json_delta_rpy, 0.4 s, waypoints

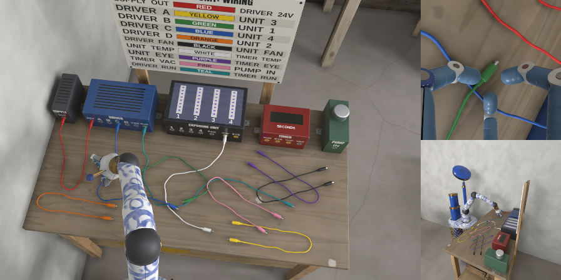R 563 253 26, 20 54 -82, 96 7 28, 29, tips 0 -22 133, 19 11 133, -20 11 133. Base. Camera 62 -193 1478, 41 5 -91, 12 -99 0

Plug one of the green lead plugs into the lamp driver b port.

{"arm": {"position": {"x": -5.2, "y": -13.3, "z": 5.4}, "rotation": {"roll": -0.1, "pitch": 0.2, "yaw": 0.1}, "thumb": {"thumb_x": 0.0, "thumb_y": 0.6, "thumb_z": 0.4}, "index": {"index_x": 0.0, "index_y": -0.1, "index_z": 0.1}, "middle": {"middle_x": 0.6, "middle_y": -0.2, "middle_z": 0.0}}, "base": {"forward": 0.1, "left": 0.0, "turn_left": 0.0}}
